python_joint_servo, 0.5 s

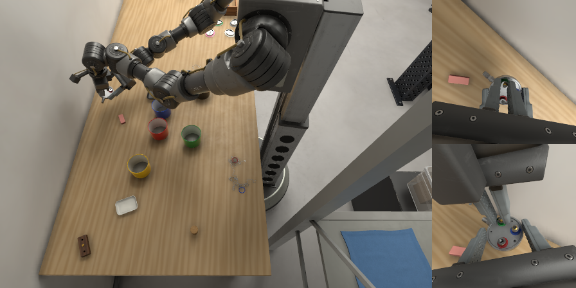R joints 37 8 -58 66 -8 -15 22, 672 52 894, 68 62 -39, 73 -64 23, 64. L joints 41 -15 -18 59 35 -85 23, 681 73 912, 29 -4 -96, 55 -81 21, 13. Torso joints 848. Base. Camera 96 702 1724, 8 -49 -87, -99 -16 1
right.servo_j([0.648, 0.139, -1.005, 1.151, -0.134, -0.264, 0.384])
right.gripper.move(0.064)
left.servo_j([0.713, -0.253, -0.311, 1.035, 0.613, -1.475, 0.407])
left.gripper.move(0.013)
torso.move(0.848)
base.move(0.000, 0.000, 0.000)

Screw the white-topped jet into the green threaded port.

right.gripper.move(0.054)
left.servo_j([0.709, -0.251, -0.312, 1.044, 0.612, -1.474, 0.404])
left.gripper.move(0.010)
